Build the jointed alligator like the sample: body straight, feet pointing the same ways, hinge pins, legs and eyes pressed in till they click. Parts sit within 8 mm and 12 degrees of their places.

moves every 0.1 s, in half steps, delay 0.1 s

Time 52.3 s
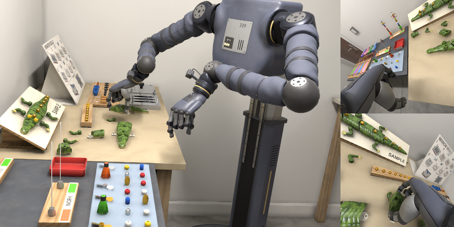C516 R458613632500600500402500520034t515513624i516579625m507545563r490543556l478542551e481558708 L517602549500600500581500558034t515487624i515420625m506457574r490459566l479461560e590553502

R529496450500452500500
R517498468500470500500
R509498485498486498500
hold
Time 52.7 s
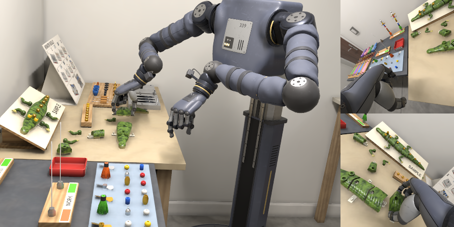C516 R464612623500600501401500488034t515513624i516579625m507545563r490543556l478542551e481558706 L517602549500600500581500558034t515487624i515420625m506457574r490459566l479461560e590553502

hold
hold
hold
Rt504531493
R500500502
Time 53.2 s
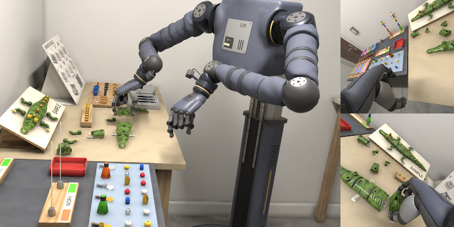C516 R464612623501600500401501488034t515513624i516579625m507545563r490543556l478542551e481558706 L517602549500600500581500558034t515487624i515420625m506457574r490459566l479461560e590553502

hold
hold
hold
R506512499
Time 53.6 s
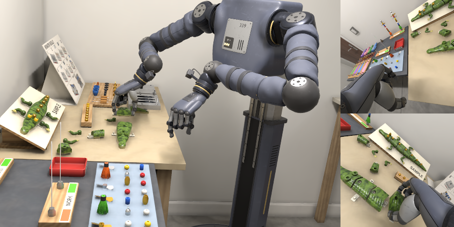C516 R464612623501600500401501488034t516513624i516579625m507545563r490543556l478542551e481558707 L517602549500600500581500558034t515487624i515420625m506457574r490459566l479461560e590553502

R511526496500502502500
R509532497
R504530501
R502526500
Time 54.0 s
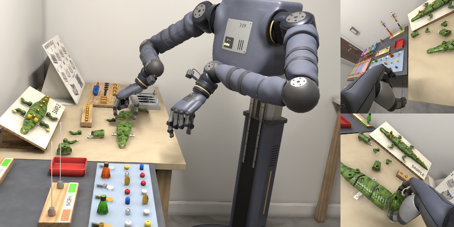C516 R465617622500600500401500489034t516513624i516579625m507545563r490543556l478542551e482560706 L517602549500600500581500558034t515487624i515420625m506457574r490459566l479461560e591553502

R502524500
R500522500
R500518500
hold
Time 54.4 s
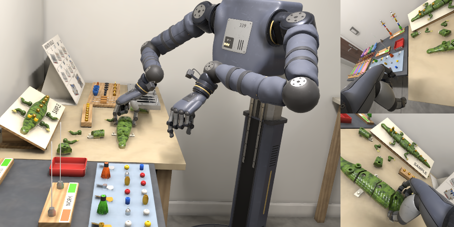C516 R465623622500600500401500489034t516513624i516579625m507545563r490543556l478542551e483563705 L517602549500600500581500558034t515487624i515420625m506457574r490459566l479461560e590553502

R500502500
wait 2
Rt501515498i501484498
Rt500501500i500499500
Rt500499500i500501500
Rt500498500i500503500
Rt500497500i500503500
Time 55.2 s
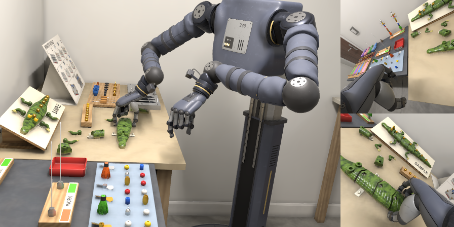C516 R465623622500600500401500489038t516511624i516581626m507545563r490543556l478542551e483563705 L517602549500600500581500558034t515487624i515420625m506457574r490459566l479461560e590553502

Rt500493500i500507500m500499503r500499502l500499501
Rt499495500m500499507r501497503l501497503
Rt499497500i499503500m500498507r500498506l500499504
Rt499500500m500500506r500499504l501499503
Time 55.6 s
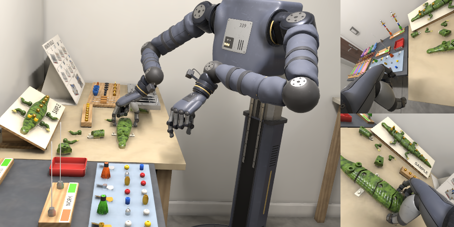C516 R465623622500600500401500489045t516505625i516588626m507544568r490541558l478540553e483563705 L517602549500600500581500558034t515487624i515420625m506457574r490459566l479461560e590553502

Rm500500505r500500503l501500506
R500492500t500501500r500500502
R500478500r500500502e490488498
R498462502500504500500t500507500i500493500r500500504
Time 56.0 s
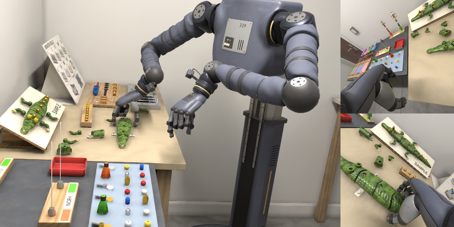C516 R465622622500600500401500489045t515506625i515587626m507543574r490540563l479539559e483563705 L517602549500600500581500558034t515487624i515420625m506457574r490459566l479461560e590553502

R497450506500512500500t500511500i500489500
R492458513500526498500t500511500i500489500
R482476521500544498500t500510500i500488500
R477492529502560500500t500509500i500494500
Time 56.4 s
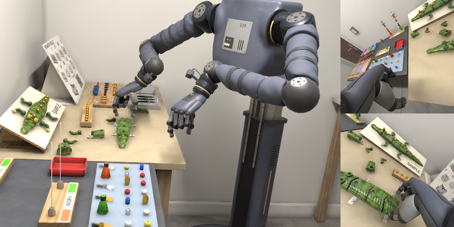C516 R463613625500600499400500508027t515517625i515575626m507543574r490540566l479540559e481561704 L517602549500600500581500558034t515487624i515420625m506457574r490459566l479461560e590553502

R474498534502572500500t500509500i500494500
R474500534500572500500t500501499i500494499e503524470
R475500530500566500500t501510497i502484496m500500498r500500498l500500498e482496473
R477498527502562500500t500502499i500496499m499500500r499500500l500499500e449450475
